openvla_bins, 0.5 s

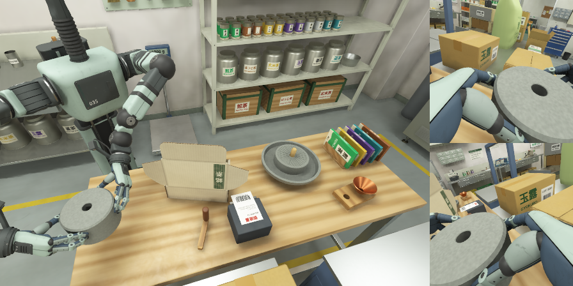R -379 223 576, 49 -15 86, 82 41 -40, 81, tips 10 -18 100, 20 89 104, 6 88 105, -9 34 55. L -322 172 641, -48 86 -17, -83 -39 40, 81, tips 9 20 99, 20 -91 103, 6 -89 106, -8 -34 55. Base. Camera 747, 0 -73 -68

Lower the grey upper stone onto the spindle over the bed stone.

140 65 82 130 130 133 251 129 128 127 128 127 128 127 130 128 128 128 128 141 66 82 129 129 131 255 129 128 128 128 130 128 128 128 128 128 128 128 128 128 128
